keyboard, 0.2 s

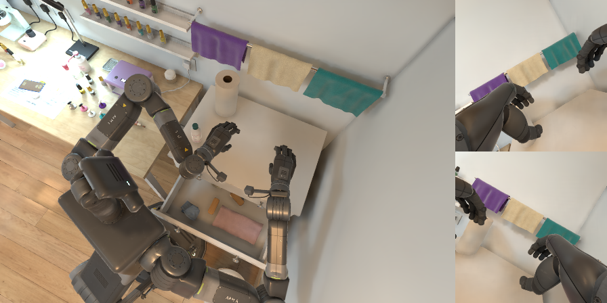R 216 821 347, 4 76 64, 27 -63 73, 49, tips 15 15 124, 21 79 125, 4 79 125, -12 80 122, -28 82 109. L 60 822 423, 46 76 45, -38 63 -68, 49, tips 15 -15 124, 21 -79 125, 4 -79 125, -13 -80 122, -28 -81 110. Base. Camera 1397, 4 91 41, 100 -5 0

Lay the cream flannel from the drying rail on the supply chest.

R> d7 r28 w32 i5 e1 l1 x1 L> d8 r29 w32 i4 q1 l2
